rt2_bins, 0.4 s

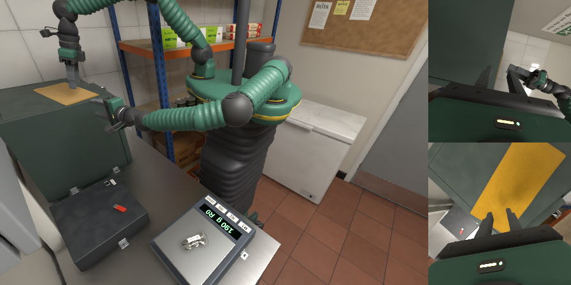R 569 -451 455, 19 -12 -98, -54 -84 0, 36. L 565 -279 404, 24 -97 -6, 1 -6 100, 42. Base. Camera 779 517 742, -62 -53 -58, -67 74 4

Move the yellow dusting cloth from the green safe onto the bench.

0 128 128 128 128 128 128 172 128 124 127 126 129 128 159 128 128 128
